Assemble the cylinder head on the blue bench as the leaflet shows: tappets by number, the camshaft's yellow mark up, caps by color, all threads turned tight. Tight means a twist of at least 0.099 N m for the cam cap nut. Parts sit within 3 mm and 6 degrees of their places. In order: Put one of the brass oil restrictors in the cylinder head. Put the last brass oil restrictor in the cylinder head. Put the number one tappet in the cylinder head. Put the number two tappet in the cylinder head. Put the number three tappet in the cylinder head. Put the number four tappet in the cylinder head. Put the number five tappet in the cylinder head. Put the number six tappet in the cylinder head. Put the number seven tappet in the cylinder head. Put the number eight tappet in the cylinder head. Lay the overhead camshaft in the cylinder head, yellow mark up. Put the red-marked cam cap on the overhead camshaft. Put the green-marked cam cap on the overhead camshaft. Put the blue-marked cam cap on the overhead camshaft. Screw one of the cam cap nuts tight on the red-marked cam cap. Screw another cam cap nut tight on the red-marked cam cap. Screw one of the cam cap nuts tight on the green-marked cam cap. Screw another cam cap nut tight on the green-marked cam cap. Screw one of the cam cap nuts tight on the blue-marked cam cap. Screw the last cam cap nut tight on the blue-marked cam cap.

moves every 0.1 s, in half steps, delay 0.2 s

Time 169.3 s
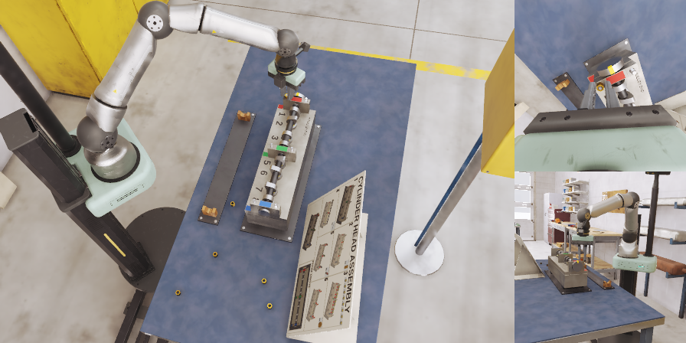C560 R502795493500600499580500440022e415711493

R500500500500492500500
R500500500500452500500
R500500500500410500500
R499500497500390500500
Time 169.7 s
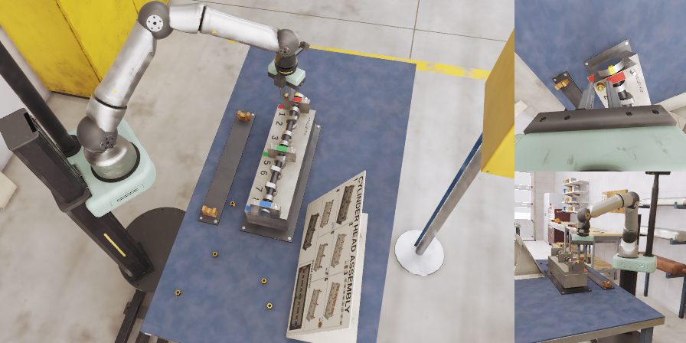C560 R502795493500600499588500453021e416710492

R500500500500386500500
R500500500499388502500
R500500500499388502500
R500500500502386501500
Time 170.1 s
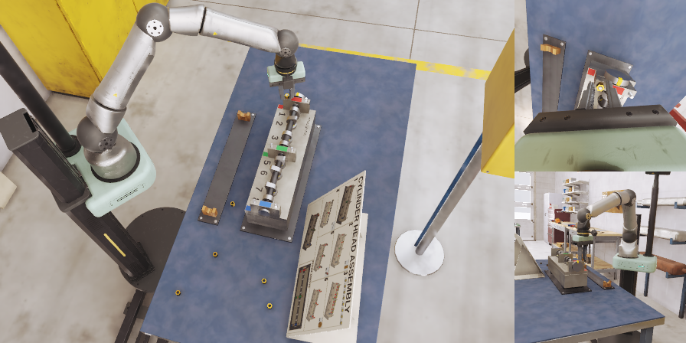C560 R502795492500600499593500536021e417707485

R500498500502386501500e505492476
R500500500500386500500
R499500502500388500500
R500500500500388500500
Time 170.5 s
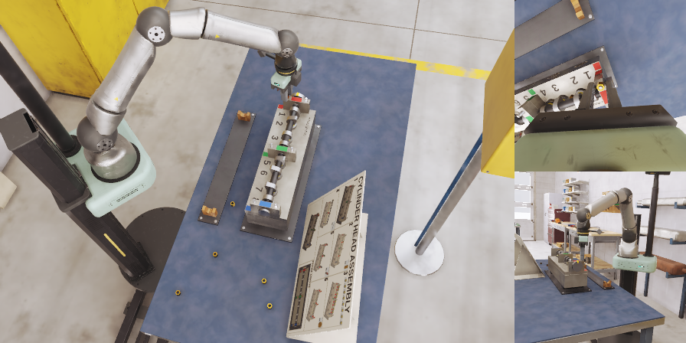C560 R502795493500600500532500595021e418705479

R501500498500386500500
R500500500499386502500
R500500500499388502500
R500500500500388500500
